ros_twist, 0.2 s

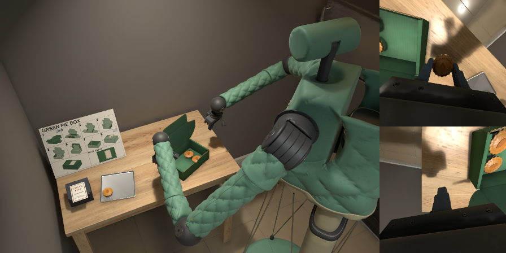R 645 -253 130, 26 -4 -96, 16 99 0, 0. L 710 138 108, 0 0 -100, 16 99 0, 45. Base. Camera -87 1062 1466, 42 -62 -66, -85 -53 -3

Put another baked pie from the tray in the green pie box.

right_twist: {linear: {x: 0.000, y: -0.002, z: -0.001}, angular: {x: 0.00, y: 0.00, z: 0.00}}
right_gripper: {position: 0.000}
left_twist: {linear: {x: -0.020, y: -0.265, z: 0.029}, angular: {x: 0.00, y: 0.00, z: 0.00}}
left_gripper: {position: 0.044}
cmd_vel: {linear: {x: 0.000, y: 0.000}, angular: {z: 0.00}}
